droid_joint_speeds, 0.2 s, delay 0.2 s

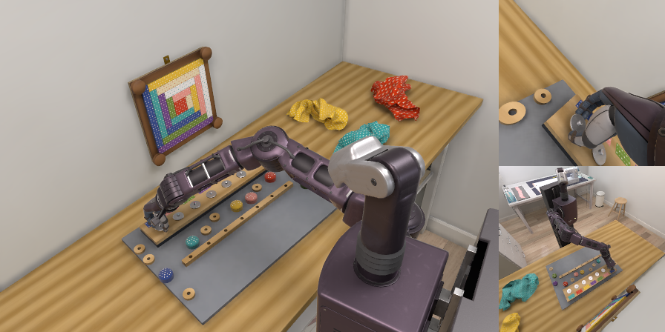R joints 99 17 -123 67 73 -45 67, 670 -76 49, 2 -1 -100, 100 -3 2, 27, tips 12 19 105, 20 58 105, 5 59 105, -8 34 50, -18 34 45. Torso joints 595. Base. Camera -37 399 881, 47 -62 -63, -83 -55 -9

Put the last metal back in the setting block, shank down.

[0.01, 0.01, 0.02, 0.01, 0.02, 0.00, -0.05, 0.60, 0.000, -0.030, 0.000, 0.002, 0.022, 0.002, 0.000, 0.026, 0.003, 0.000, 0.000, 0.000, 0.000, 0.000, 0.000, 0.000, 0.000, 0.000, 0.00]
